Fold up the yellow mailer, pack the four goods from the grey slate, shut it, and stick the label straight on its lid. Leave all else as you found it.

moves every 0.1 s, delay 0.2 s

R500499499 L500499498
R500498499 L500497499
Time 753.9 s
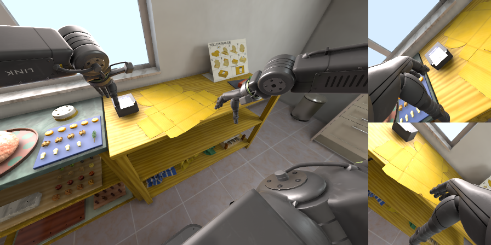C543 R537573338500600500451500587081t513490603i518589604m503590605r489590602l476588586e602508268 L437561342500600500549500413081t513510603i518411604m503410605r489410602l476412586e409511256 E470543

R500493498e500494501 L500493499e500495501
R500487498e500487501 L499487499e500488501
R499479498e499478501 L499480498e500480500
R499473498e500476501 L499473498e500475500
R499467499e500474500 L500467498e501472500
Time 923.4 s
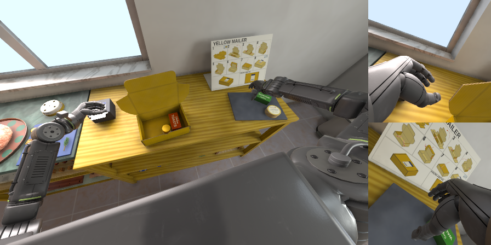C558 R600629380502598517512483598071t513497604i518581606m503581605r489582602l477582589e614556285 L405610338575547546552500414022t513478605i518443605m503443605r489443602l477441592e391603224 E483558

R547499514500524500500
R545500514500524499500
R539507512500521499500
R530515510500517499500
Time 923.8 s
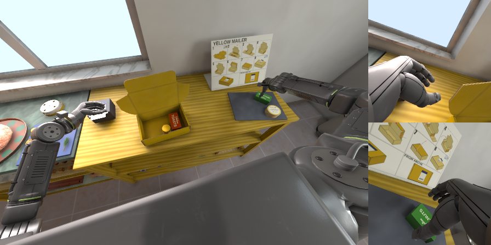C558 R618629386507599516542483589071t513497604i518581606m503581605r489582602l477582589e611558291 L405610338575547546552500415022t513478605i518443605m503443605r489443602l477441592e391603224 E483558

R518523506
R508526502
R502520500
hold
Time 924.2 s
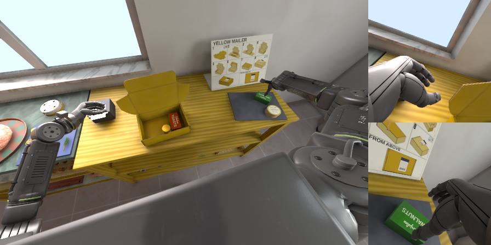C558 R628634389510599514557483580071t513497604i518581606m503581605r489582602l477582589e606563296 L405610337575547546552500415022t513478605i518443605m503443605r489443602l477441592e391603223 E483558

R500502499501501500500
hold
hold
hold
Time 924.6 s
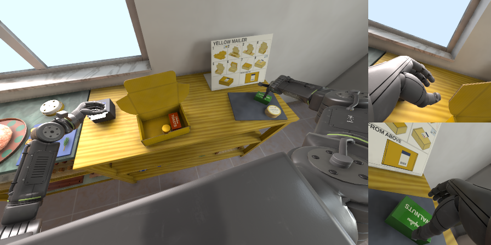C558 R628638389510598514558482580071t513497604i518581606m503581605r489582602l477582589e605565297 L405610337575547546552500414022t513478605i518443605m503443605r489443602l477441592e391603223 E483558

R498510499
R498521499
R498529500e484516512
R499528500e483516512
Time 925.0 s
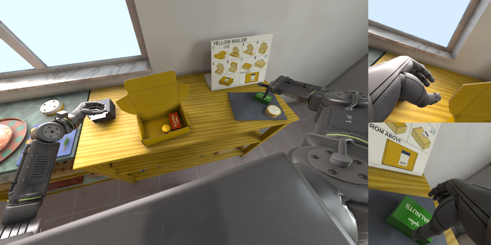C558 R628640390510598515558482579071t513497604i518581606m503581605r489582602l477582589e605565297 L405610338575547546552500414022t513478605i518443605m503443605r489443602l477441592e391603224 E483558

R499519500
hold
R499502498
hold
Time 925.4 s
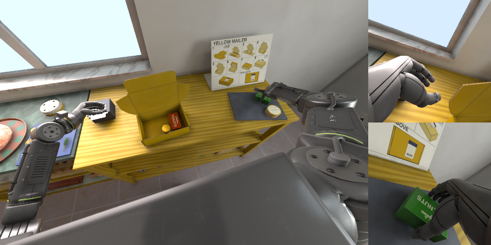C558 R628649390510598514558482579071t513497604i518581606m503581605r489582602l477582589e600571301 L405610337575547546552500414022t513478605i518443605m503443605r489443602l477441592e391603223 E483558

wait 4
R499498499
hold
hold
R499498499
hold
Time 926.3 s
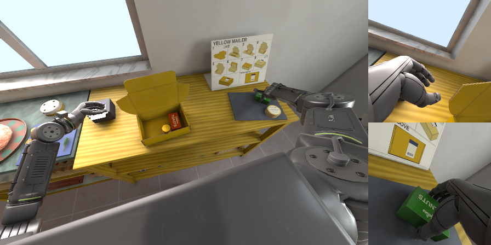C558 R628649390510598515558482579071t513497604i518581606m503581605r489582602l477582589e600571301 L405610337575547546552500414022t513478605i518443605m503443605r489443602l477441592e391603223 E483558

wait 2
Rt500505500i500496500m500495500r500496500l500496502
hold
Rt500505500i500496500m500495500r500495500l500496502
Rt500505500i500496500m500495500r500495500l500496501
Rt500505500i500496500m500495500r500495500l500495501
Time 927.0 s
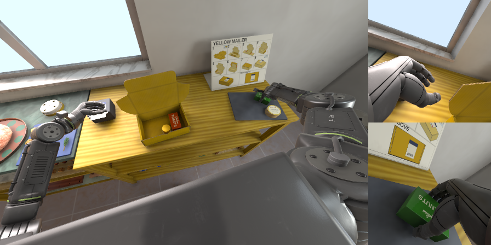C558 R628649390510598515558482579063t513502605i518578606m503577605r489578602l477578591e600571301 L405610337575547546552500414022t513478605i518443605m503443605r489443602l477441592e391603223 E483558

Rt500505500i500496500m500495500r500495500l500495501
Rt500504500i500496500m500495500r500495500l500497500
Rt500499500i500496500m500498500r500495500l499504499
Ri500496500m500501500r500495500
